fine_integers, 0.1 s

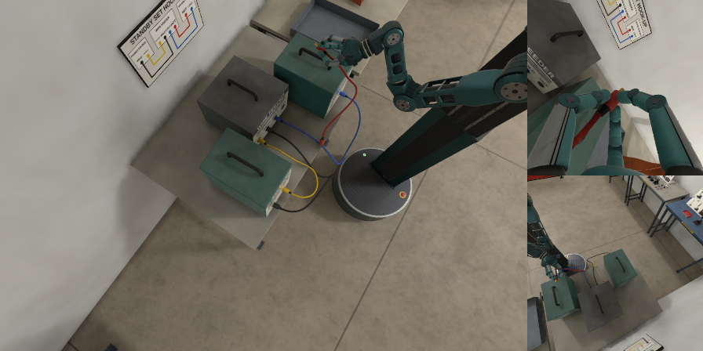R 282 -536 1267, 31 -88 -37, -73 -47 49, 15, tips 0 -17 151, 10 6 149, -16 9 151. Base. Camera 909 -59 2102, -16 -24 -96, -79 61 -3
28229,-53575,126705,19419,-6782,8731,1514,0,-1708,15120,1046,604,14948,-1597,922,15116,0,0,0

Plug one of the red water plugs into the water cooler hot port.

28282,-53501,126728,19429,-6793,8714,67,-100,-423,14507,774,57,14777,-197,-478,14216,1,0,-3
